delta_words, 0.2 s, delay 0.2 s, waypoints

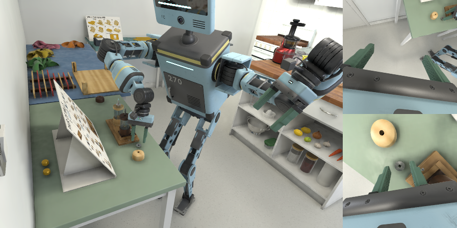R -85 634 867, -5 97 -25, -99 -2 12, 43. L 302 289 561, -51 86 -3, -6 0 100, 110. Base. Camera 678, 5 49 87, 99 -11 0

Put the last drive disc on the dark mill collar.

R right 1 down 13 ccw 1 L right 1 tipaway 0 B500500500
